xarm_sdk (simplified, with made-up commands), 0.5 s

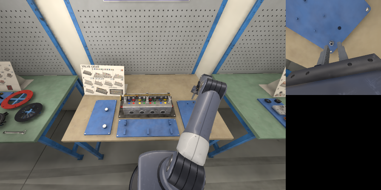R 618 -317 63, -2 1 -100, 58 81 0, 24. Base. Head 0 48. Camera 21 152 778, 67 0 -74, 0 -100 0
arm.set_servo_cartesian([618.1, -316.9, 63.1, -180.0, -1.2, 144.6])
arm.set_gripper_position(189)
base.move(0.0, 0.0, 0.0)
head.move(0.1, 48.0)

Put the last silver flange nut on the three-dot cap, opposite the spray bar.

arm.set_servo_cartesian([620.1, -332.7, 50.5, -180.2, -0.9, 148.1])
head.move(0.0, 47.9)
